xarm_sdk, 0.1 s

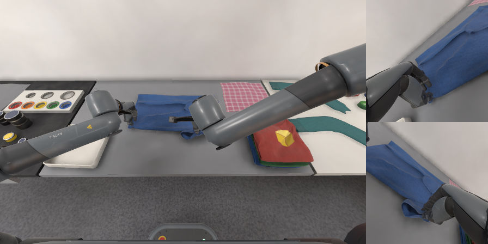R 482 -54 852, -5 -2 -100, 99 -10 -5, 0, tips 15 41 124, 24 48 124, 6 53 125, -13 48 121. L 553 227 820, -1 0 -100, -100 0 1, 12, tips 16 -33 123, 25 -61 125, 6 -61 125, -14 -60 121. Base. Head 0 50. Camera 127 0 1319, 64 0 -77, 0 -100 0
right.set_servo_cartesian([481.7, -54.4, 852.3, -177.0, 1.2, 84.5])
right.set_gripper_position(0)
right.move_thumb(15.0, 40.8, 123.7)
right.move_index(23.6, 48.3, 124.2)
right.move_middle(5.6, 52.9, 124.7)
right.move_ring(-12.6, 47.7, 121.2)
left.set_servo_cartesian([553.2, 227.1, 820.1, 179.3, 0.0, -90.3])
left.set_gripper_position(103)
left.move_thumb(15.6, -32.7, 122.7)
left.move_index(24.8, -61.2, 125.2)
left.move_middle(5.6, -60.6, 124.8)
left.move_ring(-13.7, -59.6, 121.2)
base.move(0.0, 0.0, 0.0)
head.move(0.0, 50.0)

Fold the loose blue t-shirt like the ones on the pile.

right.set_servo_cartesian([481.5, -54.4, 852.2, -177.0, 1.2, 84.5])
right.move_thumb(22.3, 76.9, 104.8)
right.move_index(21.8, 28.6, 113.8)
right.move_middle(5.6, 40.8, 118.4)
right.move_ring(-13.2, 47.5, 121.2)
left.set_servo_cartesian([551.5, 227.2, 820.0, 180.3, 0.0, -90.3])
left.set_gripper_position(203)
left.move_thumb(16.7, -27.3, 123.7)
left.move_index(25.3, -66.0, 125.2)
left.move_middle(5.6, -65.8, 124.9)
left.move_ring(-14.2, -65.9, 121.2)
head.move(0.0, 49.9)
